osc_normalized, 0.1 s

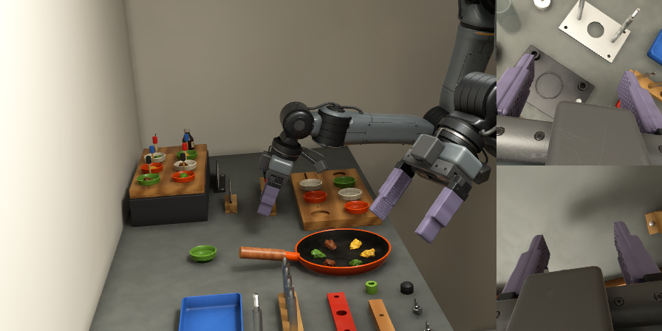R 555 -274 70, 38 -10 -92, -24 -97 0, 73. L 462 383 269, 67 22 -71, 31 -95 0, 94. Base. Camera 792 1320 673, -12 -95 -30, -99 15 -7

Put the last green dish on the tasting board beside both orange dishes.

[0.114, 0.087, 0.003, -0.003, 0.008, 0.020, -0.56, 0.000, 0.000, 0.000, 0.000, 0.000, 0.000, -1.00, 0.000, 0.000, 0.000]
